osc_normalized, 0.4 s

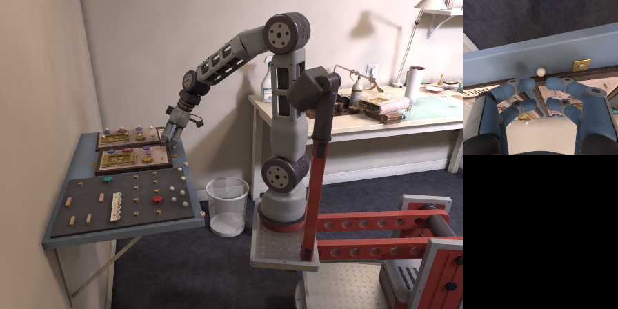R 753 -135 849, 47 9 -88, -18 98 1, 13, tips 18 -15 131, 18 15 131, -18 15 131, -18 -15 131. Base. Camera 387 1019 1382, 9 -89 -44, -99 -11 0

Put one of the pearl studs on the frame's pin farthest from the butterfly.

[0.000, 0.001, -0.019, 0.000, 0.000, 0.000, 0.77, 0.000, -0.006, 0.000, 0.000, 0.006, 0.000, 0.000, 0.000, 0.000, 0.000, -0.006, 0.000, 0.000, 0.000, 0.000]
